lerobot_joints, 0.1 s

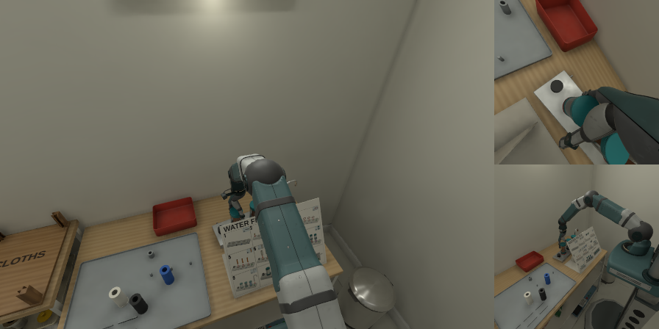R joints 3 62 72 47 -18, 623 -23 135, -58 -15 -80, 77 20 -60, 96, tips 15 17 128, 24 130 111, 4 138 115. Torso joints 756. Base. Camera 22 146 940, 74 -25 -62, -32 -95 0
{"j1.pos": 2.8, "j2.pos": 61.9, "j3.pos": 71.6, "j4.pos": 46.7, "j5.pos": -17.6, "grip.pos": 100, "thumb_x.pos": 15.4, "thumb_y.pos": 16.8, "thumb_z.pos": 127.5, "index_x.pos": 23.8, "index_y.pos": 129.8, "index_z.pos": 110.8, "middle_x.pos": 4.3, "middle_y.pos": 138.0, "middle_z.pos": 114.7, "t1.pos": 756.4, "forward.pos": 0.0, "left.pos": 0.0, "turn_left.pos": 0.0}

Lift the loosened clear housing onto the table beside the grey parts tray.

{"j1.pos": 2.8, "j2.pos": 61.8, "j3.pos": 71.7, "j4.pos": 46.6, "j5.pos": -17.6, "grip.pos": 88, "thumb_x.pos": 18.0, "thumb_y.pos": 33.0, "thumb_z.pos": 127.1, "index_x.pos": 24.5, "index_y.pos": 131.2, "index_z.pos": 109.4, "middle_x.pos": 4.3, "middle_y.pos": 130.5, "middle_z.pos": 119.2, "t1.pos": 756.4, "forward.pos": 0.0, "left.pos": 0.0, "turn_left.pos": 0.0}
